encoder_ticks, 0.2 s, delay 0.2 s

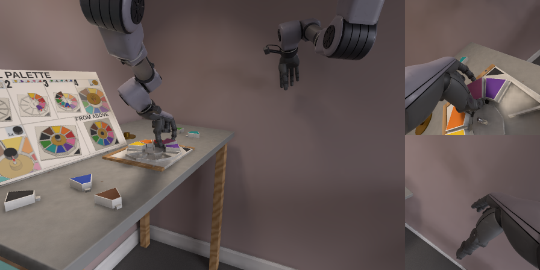R joints 4 -2 105 162 72 -171, 505 -191 241, 0 -17 -99, 98 -22 4, 96, tips 15 -12 123, 26 105 124, 5 106 125, -16 106 122, -40 102 103. L joints -24 13 91 56 -33 -59, 295 269 37, 13 -10 -99, -86 48 -16, 28, tips 15 -16 124, 23 -73 126, 5 -44 63, -12 -42 56, -28 -39 51. Torso joints 717. Base. Camera -554 112 286, 97 3 -25, 4 -100 5
2088,2020,3245,3888,2864,101,96,15,-12,123,26,105,124,5,106,125,-16,106,122,-40,102,103,1776,2196,3081,2690,1678,1376,28,15,-16,124,23,-73,126,5,-44,63,-12,-42,56,-28,-39,51,717,0,0,2048

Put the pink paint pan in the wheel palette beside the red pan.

2088,2019,3245,3887,2864,101,96,15,-12,123,26,105,124,5,106,125,-16,106,122,-40,102,103,1804,2148,3074,2488,1615,1497,13,17,-28,122,22,-61,123,5,-44,63,-11,-41,57,-27,-40,51,717,0,0,2048
